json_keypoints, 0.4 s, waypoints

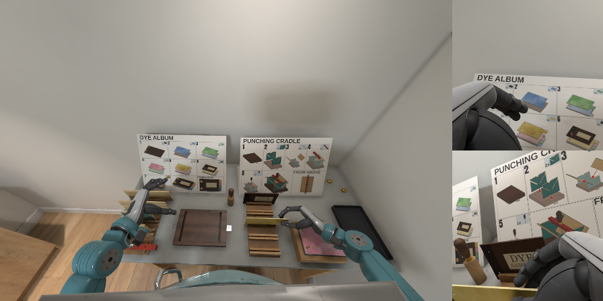R 316 -236 96, 5 87 -50, 100 -6 0, 11, tips 15 34 124, 24 60 125, 7 59 125. L 360 191 230, 49 -60 -63, -87 -39 -31, 96, tips 15 12 123, 21 -106 124, 4 -106 125. Base. Camera 101 -2 716, 70 -2 -72, -3 -100 0
{"right": {"points": [309.5, -339.5, 155.8, 300.5, -234.7, 96.0, 330.9, -236.6, 95.9], "thumb": [15.1, 34.3, 124.4], "index": [24.1, 60.2, 125.0], "middle": [6.9, 59.5, 125.2]}, "left": {"points": [300.8, 263.2, 305.7, 309.9, 168.5, 212.4, 410.4, 214.3, 247.7], "thumb": [15.1, 11.9, 123.1], "index": [21.2, -105.6, 124.3], "middle": [4.1, -106.2, 125.3]}, "base": [0.0, 0.0, 0.000]}

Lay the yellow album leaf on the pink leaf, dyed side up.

{"right": {"points": [309.6, -332.9, 153.3, 306.6, -228.9, 92.5, 326.6, -230.3, 92.5], "thumb": [15.2, 40.8, 124.4], "index": [24.2, 54.0, 125.1], "middle": [6.8, 51.6, 125.4]}, "left": {"points": [300.8, 263.1, 305.8, 309.9, 168.4, 212.5, 410.4, 214.2, 247.8]}, "base": [-0.1, -0.1, 0.000]}
